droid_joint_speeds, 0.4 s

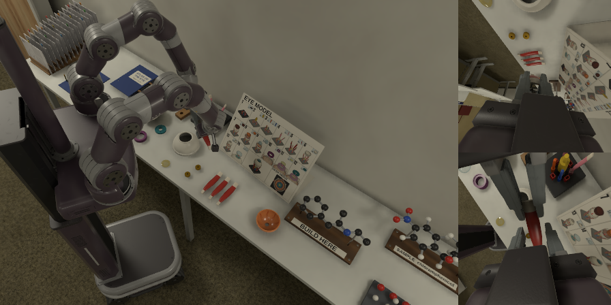R joints -19 33 42 77 59 34 -128, 440 53 203, -3 50 -87, 100 8 1, 43. L joints 4 34 26 101 63 36 33, 436 98 223, 4 -53 -85, 100 9 0, 21. Torso joints 835. Base. Camera 162 -811 1275, 25 55 -80, 93 -37 4

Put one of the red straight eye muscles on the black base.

[0.06, -0.11, -0.03, 0.09, -0.09, 0.04, 0.06, 0.55, 0.02, 0.04, 0.02, -0.03, 0.01, -0.01, -0.05, 0.86, 0.000, 0.000, 0.000, 0.000]
